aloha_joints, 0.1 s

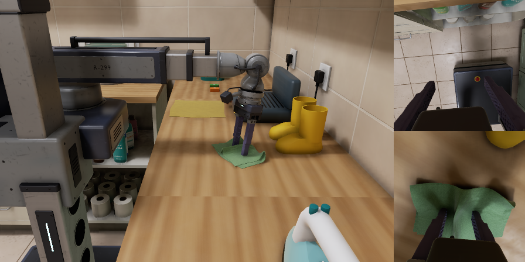R joints 92 47 47 -4 -98 -27, 19 -633 875, -6 13 -99, -91 -42 0, 40. L joints 0 2 18 0 -90 0, 469 171 873, 0 0 -100, 0 -100 0, 80. Torso joints 622. Camera -774 -515 1260, 92 1 -39, 1 -100 0
[0.002, 0.002, 0.018, -0.001, -1.571, -0.003, 1.00, 1.602, 0.047, 0.047, -0.069, -1.702, -0.473, 0.50, 0.622]

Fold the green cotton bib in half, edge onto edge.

[0.003, 0.002, 0.018, -0.001, -1.571, -0.003, 1.00, 1.592, 0.052, 0.052, -0.087, -1.738, -0.465, 0.50, 0.622]
